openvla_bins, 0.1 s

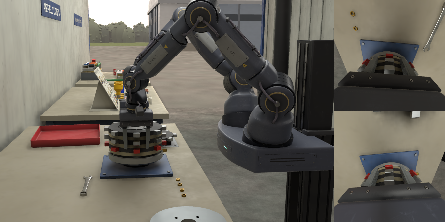R -125 79 1559, 1 100 7, 99 -2 10, 62. L -104 115 1358, -1 96 28, -99 2 -11, 62. Base. Camera 1289, 0 -98 -18

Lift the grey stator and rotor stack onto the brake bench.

128 128 126 128 128 128 144 127 127 131 128 128 128 145 128 128 128
